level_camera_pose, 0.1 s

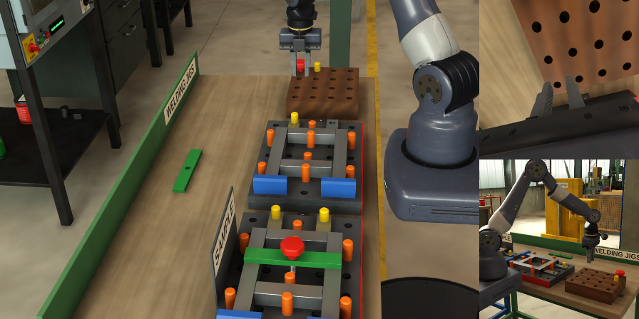R 126 720 1561, 0 100 0, 98 0 -17, 24. Base. Camera 842, -3 54 84, 100 6 0
R531680640500600500598500483024 B500500500

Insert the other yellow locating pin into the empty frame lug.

R532678642500600500600500490035
